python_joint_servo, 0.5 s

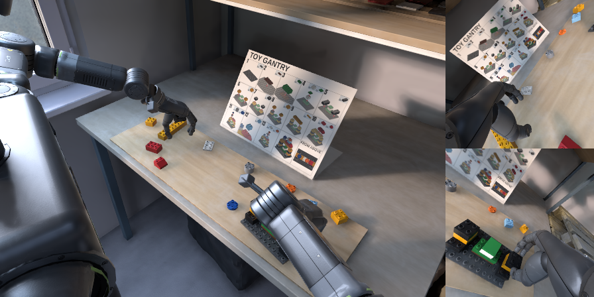R joints 67 32 -89 109 29 -77 80, 470 -65 78, 4 -1 -100, 100 7 4, 31, tips 14 23 125, 25 68 125, 6 69 125, -10 42 56, -22 42 51. L joints 79 86 -102 105 71 -31 17, 423 434 88, 1 0 -100, -98 20 -1, 54, tips 15 -12 124, 24 -80 125, 6 -81 125, -10 -40 66, -22 -39 60. Torso joints 352. Base. Camera 73 -343 705, 43 64 -63, 83 -56 0
right.servo_j([1.174, 0.555, -1.557, 1.905, 0.503, -1.344, 1.390])
right.gripper.move(0.031)
right.move_thumb(0.014, 0.023, 0.125)
right.move_index(0.025, 0.068, 0.125)
right.move_middle(0.006, 0.069, 0.125)
right.move_ring(-0.010, 0.042, 0.056)
right.move_little(-0.022, 0.042, 0.051)
left.servo_j([1.376, 1.500, -1.776, 1.837, 1.244, -0.543, 0.302])
left.gripper.move(0.054)
left.move_thumb(0.015, -0.012, 0.124)
left.move_index(0.024, -0.080, 0.125)
left.move_middle(0.006, -0.081, 0.125)
left.move_ring(-0.010, -0.040, 0.066)
left.move_little(-0.022, -0.039, 0.060)
torso.move(0.352)
base.move(0.000, 0.000, 0.000)

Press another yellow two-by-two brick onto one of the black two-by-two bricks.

right.servo_j([1.243, 0.481, -1.507, 1.707, 0.607, -1.325, 1.337])
right.gripper.move(0.055)
right.move_thumb(0.014, 0.012, 0.125)
right.move_index(0.024, 0.082, 0.125)
right.move_middle(0.006, 0.081, 0.125)
right.move_ring(-0.010, 0.040, 0.065)
right.move_little(-0.021, 0.040, 0.057)
left.servo_j([1.333, 1.555, -1.763, 1.718, 1.074, -0.564, 0.663])
left.move_thumb(0.015, -0.013, 0.124)
left.move_little(-0.021, -0.039, 0.060)
